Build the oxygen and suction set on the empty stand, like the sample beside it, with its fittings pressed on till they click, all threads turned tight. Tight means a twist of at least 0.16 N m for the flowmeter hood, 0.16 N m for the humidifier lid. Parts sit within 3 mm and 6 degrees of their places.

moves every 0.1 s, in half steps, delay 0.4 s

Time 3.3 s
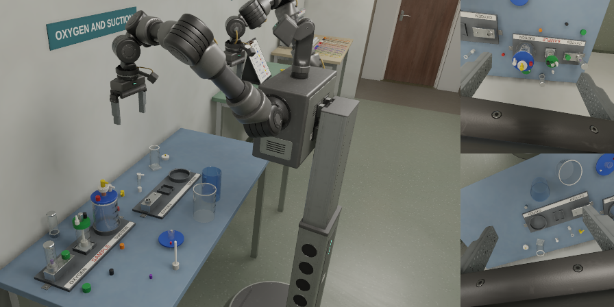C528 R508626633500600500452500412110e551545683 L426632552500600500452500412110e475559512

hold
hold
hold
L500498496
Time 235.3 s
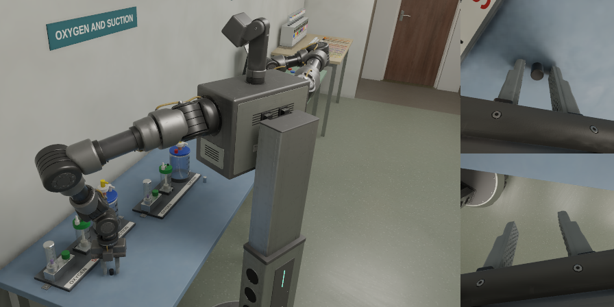C528 R549699694500600500501500600052e605610704 L409765518500600500599500515032e391643485

hold
hold
hold
L500486504
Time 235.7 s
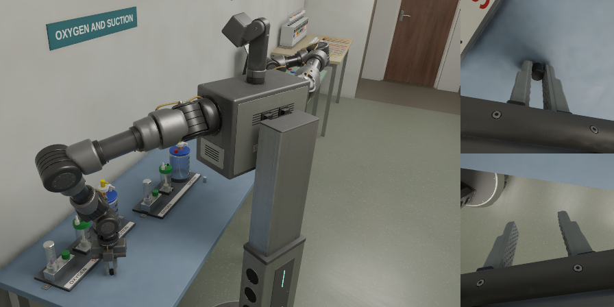C528 R549699694500600500501500600052e605610704 L409765518500600500599500515015e391643485

L503468510
L508446532
L514432555
L520428585
L525436605
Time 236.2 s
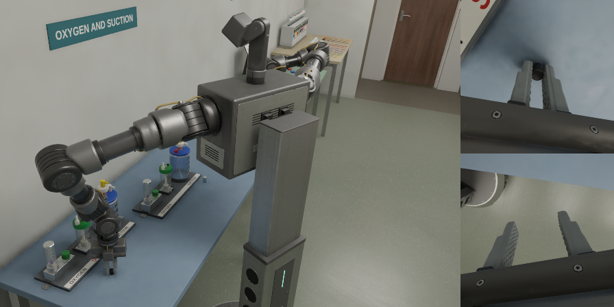C528 R549699694500600500501500600052e605610704 L409764518501600500599499515014e392643485

L528442618
L528446620
L528448620e458502649
L528448620e469490662
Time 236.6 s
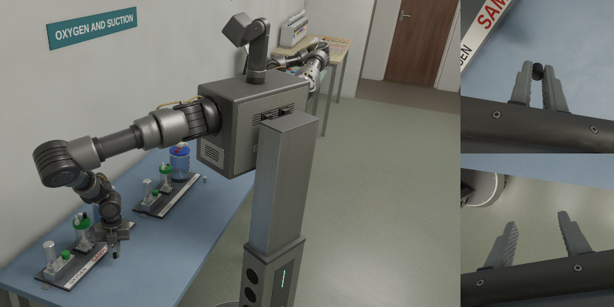C528 R549698694500600500501500600052e605610704 L412752528500600501599500515014e390639486

L530448620e479480662
L530450618e492474651
L530450620e506470646
L528450620e514450641
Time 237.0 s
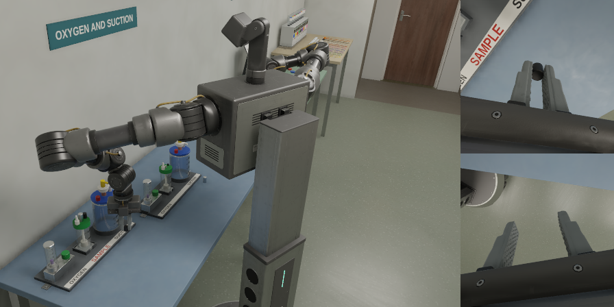C528 R549699694500600500501500600052e605610704 L417740552500600500599499515014e381642511

L528450618e527438636
L528450620e534442624
L530458620e537456608
L530464624e547470601
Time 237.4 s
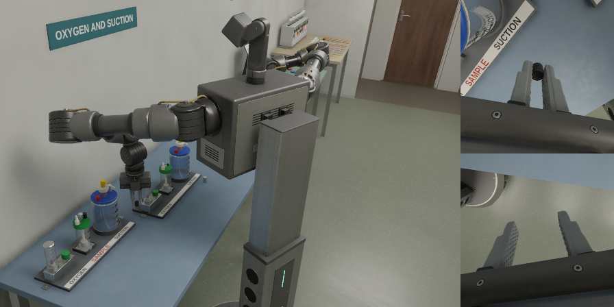C528 R549699694500600500501500600052e605610704 L423730577500600500599500515014e379637542

L531472626502500500500
L531478626
L531482628
L530486624e568478588
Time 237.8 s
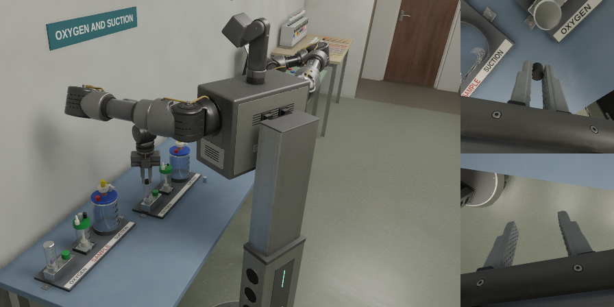C528 R549699694500600500501500600052e605610704 L428720601500600499599500515014e385626568

L530492612e569472580
L523498601e569482570
L517512577
L512520557
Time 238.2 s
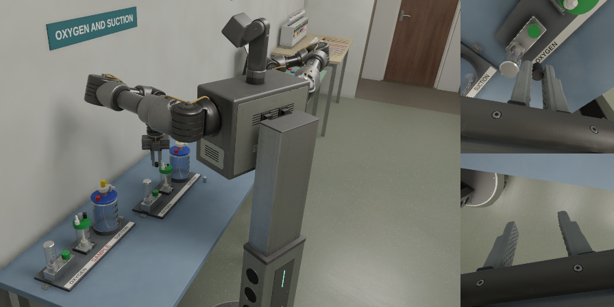C528 R549699694500600500501500600052e605610704 L434715627501600500599500515014e396622587

L508526536
L503526522
L503524512
L503516508
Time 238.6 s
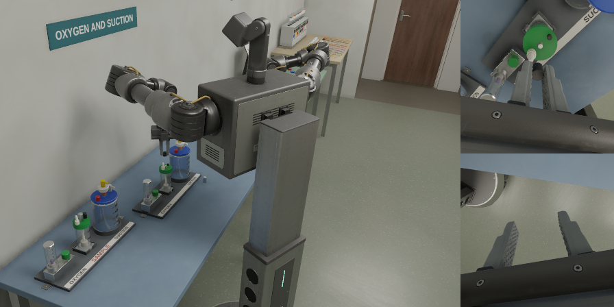C528 R549699694500600500501500600052e605610704 L440715649500600500599500515014e410619602

L502508504
hold
hold
hold
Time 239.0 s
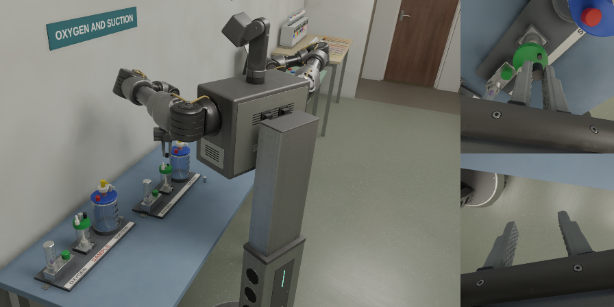C528 R549699694500600500501500600052e605610704 L441720654500600500599500515014e415623606

L502508496
L504518494
L504532494
L502538498
L500534500
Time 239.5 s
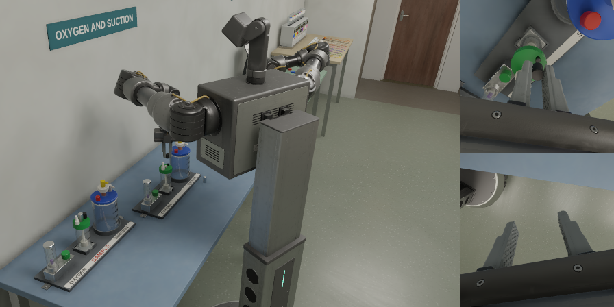C528 R549699694500600500501500600052e605610704 L441721655500600500599500515014e415624607

L500526500
L500522500
L500528498
L500534498
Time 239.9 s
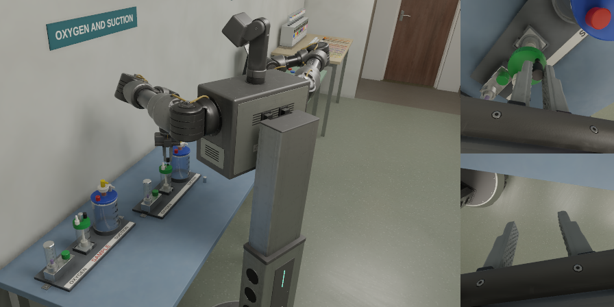C528 R549699694500600500501500600052e605610704 L442727654500600500599500515014e416628607

L500540498
hold
L500532496
L500532496
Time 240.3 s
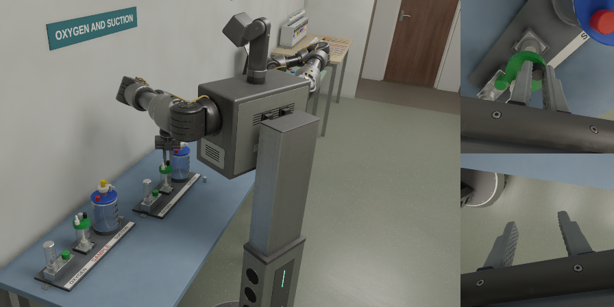C528 R550698693500600500501500600052e605610704 L442730654500600501599500515014e416631607

hold
hold
L500518498
L500506498
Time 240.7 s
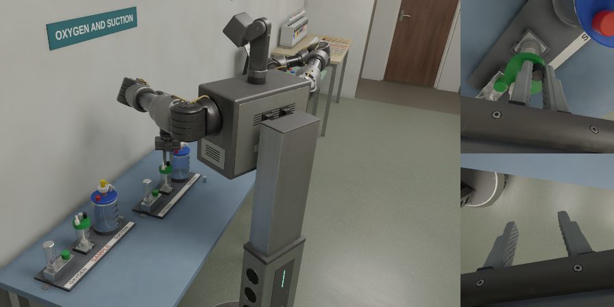C528 R550698693500600500501500600052e605610704 L442731654500600501599500515014e417632607

L500500498
L500494498
hold
hold
hold
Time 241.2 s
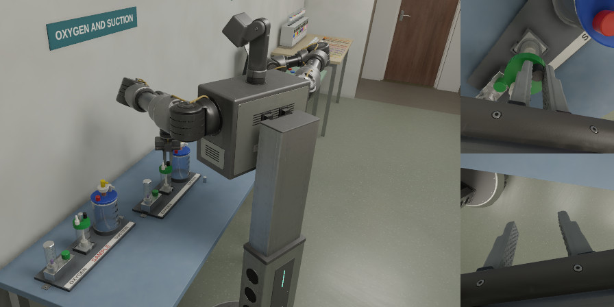C528 R549699694500600500501500600052e605610704 L442731654500600501599500515014e416632607

L500498498
hold
L500500498
L500502498
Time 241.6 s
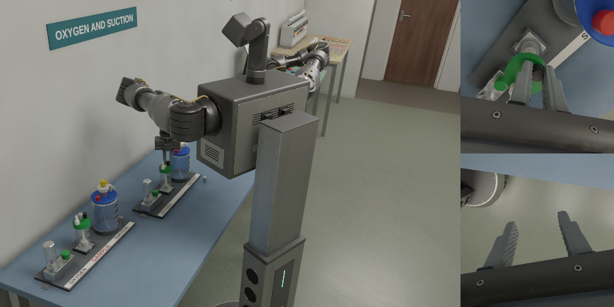C528 R549698694500600500501500600052e605610704 L442730654500600501599500515014e416631607

L500504498500500500511
hold
L500500500
hold
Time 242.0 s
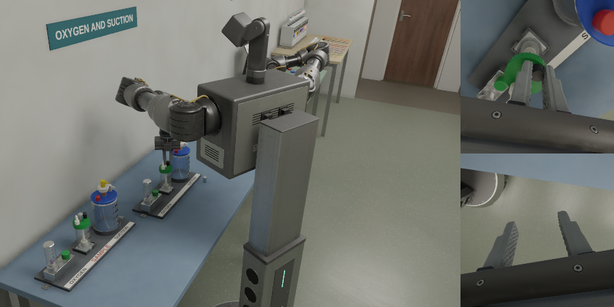C528 R549699694500600500501500600052e605610704 L442730654500600501599500515014e416631607

R494504498500502500500 L500492500
R482510495500506500500 L500482500
R459524489500516500497 L500468498
R431538483500526500500 L498462496
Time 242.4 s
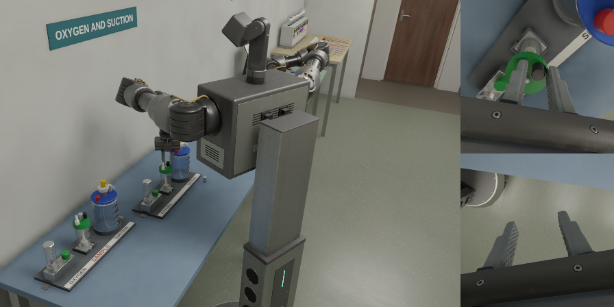C528 R549699694500600500501500600052e605610704 L442731654500600501599500515025e416631607

R408552478500534500495 L493452490
R394560475500540500500 L487442479
R388566473502544500495 L475440452
R388566471502544502500 L460452418498500500500
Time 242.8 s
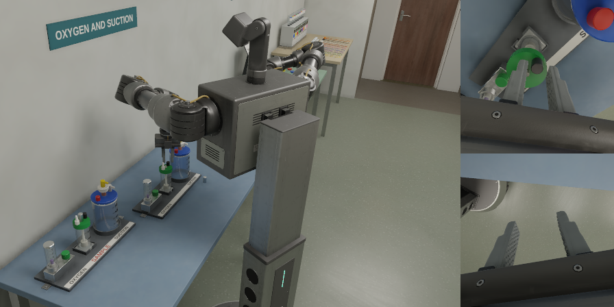C528 R544702692501600500508500600049e600610706 L442726654500600501599500515025e415629607

R388564469500542502495 L449464391e424462419
R388564469500542502500 L444472378
R384566472502544502500e374552476 L441476372
R388566473502544500500e382550468 L442478376
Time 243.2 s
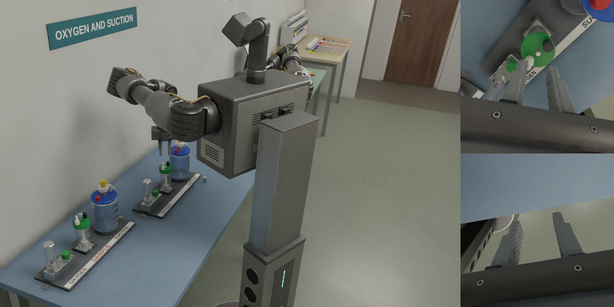C528 R522715688501600500536500593040e573616711 L438715647500600501599500515025e410621602

R396574475500540500500 L439476374
R414582478500534502500 L439478374
R441590486502524502500 L439478374
R470590494502512502500 L441476374
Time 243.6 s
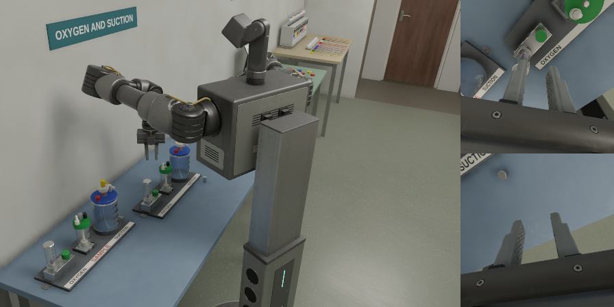C528 R499728681501600500562500578035e548627709 L427709623500600500599500515025e394615583

R490578501 L443476374
R500556502500500502500 L444478376e486492345
R502532502 L446482383e498496350
R504514502 L451484395
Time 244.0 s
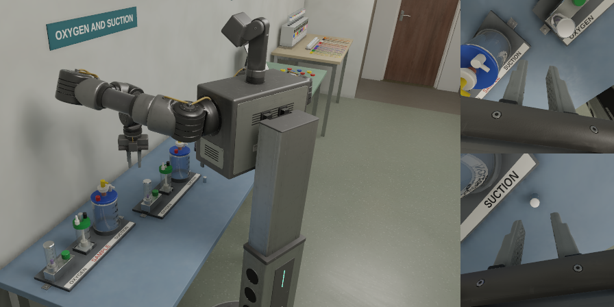C528 R483745677501600500578499563035e530640701 L415705597500600500599500515025e382611557

L462490418
L472494446
R500500502 L484498471
L493498490
